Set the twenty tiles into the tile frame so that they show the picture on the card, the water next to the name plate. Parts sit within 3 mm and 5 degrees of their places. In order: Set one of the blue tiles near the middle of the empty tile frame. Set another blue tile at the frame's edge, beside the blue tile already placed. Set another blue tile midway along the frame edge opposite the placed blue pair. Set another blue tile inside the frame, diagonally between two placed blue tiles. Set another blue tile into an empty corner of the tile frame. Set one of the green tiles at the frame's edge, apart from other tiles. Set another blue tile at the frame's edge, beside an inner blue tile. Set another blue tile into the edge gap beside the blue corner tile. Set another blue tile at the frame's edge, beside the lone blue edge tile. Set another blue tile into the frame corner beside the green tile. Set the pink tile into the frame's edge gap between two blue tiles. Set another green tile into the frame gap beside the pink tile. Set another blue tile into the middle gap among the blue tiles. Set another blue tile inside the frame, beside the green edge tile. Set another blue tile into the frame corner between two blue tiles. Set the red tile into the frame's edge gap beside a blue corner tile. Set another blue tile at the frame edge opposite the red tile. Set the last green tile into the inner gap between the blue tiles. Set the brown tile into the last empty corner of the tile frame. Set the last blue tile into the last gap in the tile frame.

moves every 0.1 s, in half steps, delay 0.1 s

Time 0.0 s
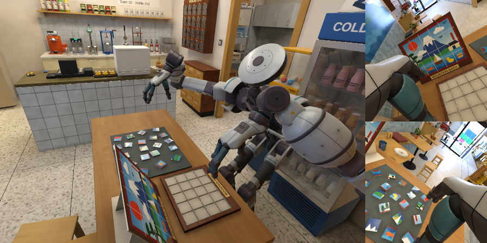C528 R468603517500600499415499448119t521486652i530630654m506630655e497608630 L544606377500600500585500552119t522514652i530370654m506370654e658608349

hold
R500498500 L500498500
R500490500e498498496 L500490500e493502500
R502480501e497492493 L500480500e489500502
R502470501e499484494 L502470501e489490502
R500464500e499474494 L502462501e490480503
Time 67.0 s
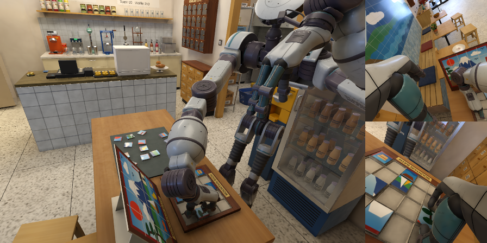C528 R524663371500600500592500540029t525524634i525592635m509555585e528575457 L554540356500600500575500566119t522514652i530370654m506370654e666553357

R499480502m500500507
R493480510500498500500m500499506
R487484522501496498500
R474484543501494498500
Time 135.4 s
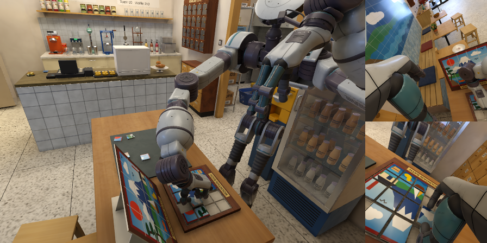C528 R519661382500600500592500539023t524528634i525587635m509555579e508571470 L554540356500600500575500566119t522514652i530370654m506370654e666553357

R500506500e503514502
R502506501e505518503
R501508498e505516503
R500504497t501511496i501490497m500501500e503512502
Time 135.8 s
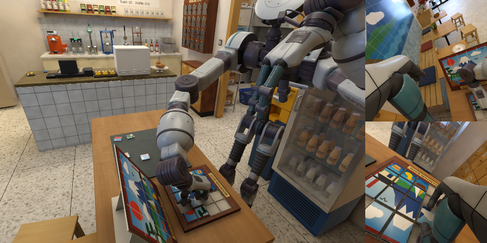C528 R519662382500600500592500539023t524528634i525587635m509555579e509574470 L554540356500600499575500566119t522514652i530370654m506370654e666553357

R500506500t500504499i500497499e502508501
Rt500499500i500501500m500499500e502502501
Rm500499500
Rt500498500i500501500
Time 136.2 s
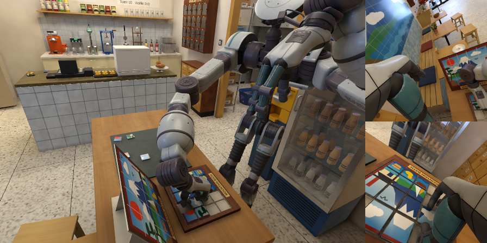C528 R519663382500600500592500539023t524528634i525587635m509555579e509575470 L554540356500600499575500566119t522514652i530370654m506370654e666553357

Rt500498500i500502500m500500501
Rt500496500i500505500m500499507
Rt500497500m500501509
Rm500501509
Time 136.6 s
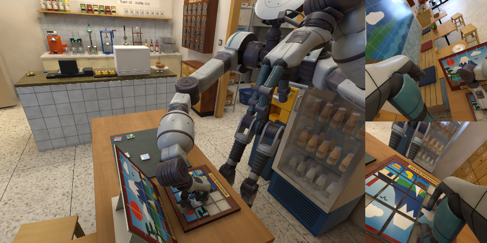C528 R519663382500600500592500539028t524524634i525592635m509554585e509575470 L554540356500600500575500566119t522514652i530370654m506370654e666553357

R500498500i499501500m500500507
R500490500i499500500
R499482502m500500503
R495480511
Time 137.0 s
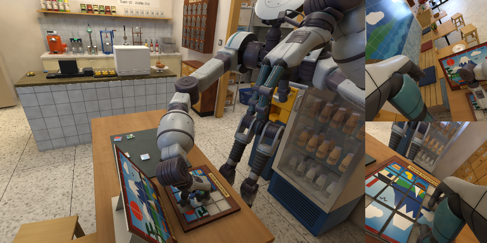C528 R519661382500600500592500539029t524524634i524592635m509554592e508574471 L554540356500600500575500566119t522514652i530370654m506370654e666553357

R490484525
R480482545
R471480565
R456484586
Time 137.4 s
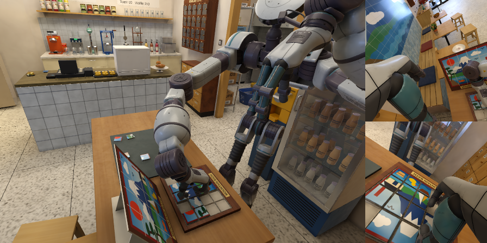C528 R514656393499600500592501539030t524524634i524592635m509555593e498572481 L555540356500600500575500566119t522514652i530370654m506370654e666553357

R447490602
R438494608
R432498604501498498500
R426500597
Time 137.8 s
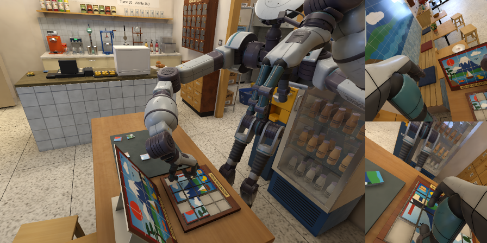C528 R503655413499600499592502540030t524524634i524592635m509555593e483570503 L554540356500600500575500566119t522514652i530370654m506370654e666553357

R423500595
R416498590
R413498585
R409500580501498498500e477484560
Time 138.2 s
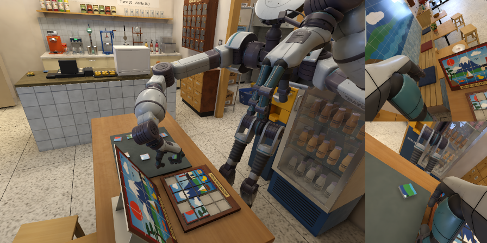C528 R483655435499600499592501540030t524524634i524592635m509555593e475568521 L554540356500600500575500566119t522514652i530370654m506370654e666553357

R405502575
R405506565
R410512559
R423516546
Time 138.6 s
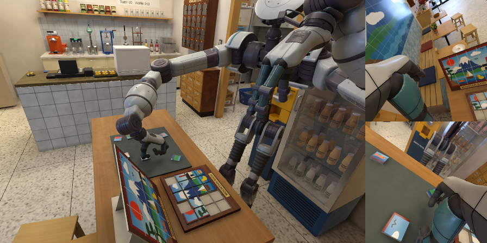C528 R463657449500600499591500541030t524524634i524592635m509555593e472566531 L554540356500600500575500566119t522514652i530370654m506370654e666553357

R441516532
R463512518
R481508509
R493502503
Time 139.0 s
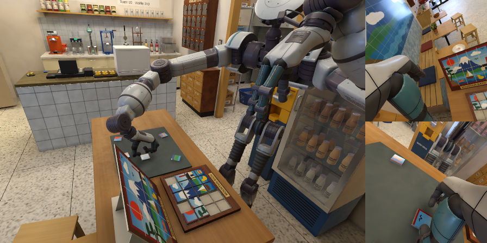C528 R456659452500600499591500541030t524524634i524592635m509555593e472567532 L554540356500600499575500566119t522514652i530370654m506370654e666553357

hold
R500500500
hold
R500502500
R500510500
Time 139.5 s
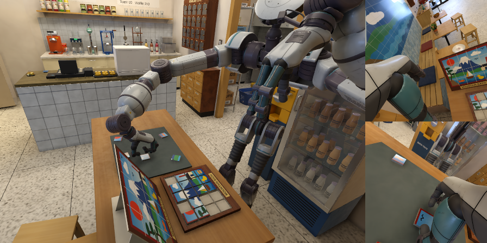C528 R456659452500600500591501541030t524524634i524592635m509555593e472567532 L554540356500600500575500566119t522514652i530370654m506370654e666553357

R500518500
R502518501
R500512500t500501500i500499500
R500510500t500505500i501495500
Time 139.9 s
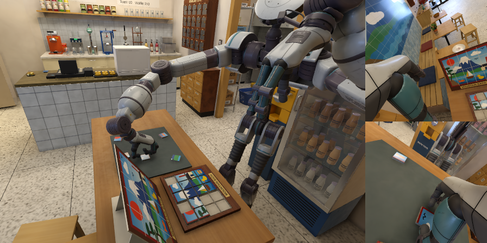C528 R456662453500600500591500541029t524524634i524592635m509555593e472568531 L554540356500600500575500566119t522514652i530370654m506370654e666553357

R501508498
R501506498t500503499i501495500
Rt500504499i501495500
R500500500t500499499i500499499
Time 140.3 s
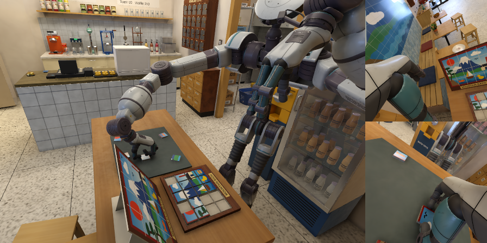C528 R456664452500600500591500541023t524528634i525587635m509555593e473569531 L554540356500600499575500566119t522514652i530370654m506370654e666553357

Rt500502499i500497499m500500499
Rt500503499m500500497
Rt500505499i500496499m500499496
Ri501495499m500500496
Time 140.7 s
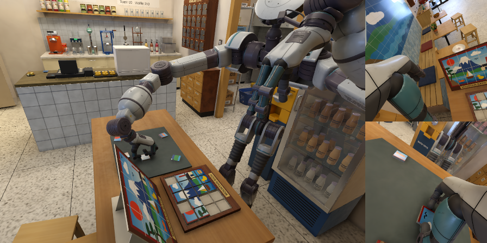C528 R456663452500600500591501541023t524528634i525587635m509554590e473569531 L554540356500600500575500566119t522514652i530370654m506370654e666553357

Rt500506498i501494498m500500496
Ri501493498
Rt500507498m500500497
hold
Ri501492497m500500498
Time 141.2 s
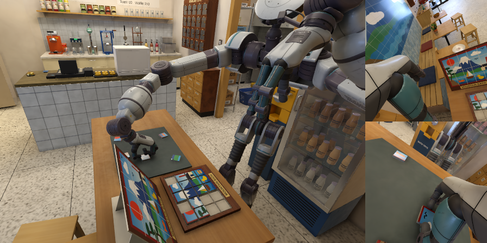C528 R456663452500600500591501541023t524528634i525587635m509555585e473569531 L554540356500600500575500566119t522514652i530370654m506370654e666553357

Rt501508497i502491497m500500498
R500500500
R500490500t501510497i502490497m500500498
R500478500501498498500
R508476499500492500500i501489496m500501498
